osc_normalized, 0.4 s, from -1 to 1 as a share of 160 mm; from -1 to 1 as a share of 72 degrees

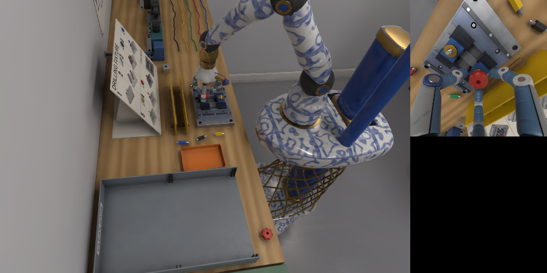R 402 -181 85, 0 0 -100, 98 22 0, 47, tips 0 -31 146, 27 16 146, -27 16 146. Base. Camera 607 651 910, -16 -59 -79, -98 17 7

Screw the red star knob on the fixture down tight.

[-0.005, -0.006, -0.003, -0.002, -0.002, 0.696, 0.34, 0.000, 0.000, 0.000, 0.000, 0.000, 0.000, 0.000, 0.000, 0.000, 0.000, 0.000, 0.000]
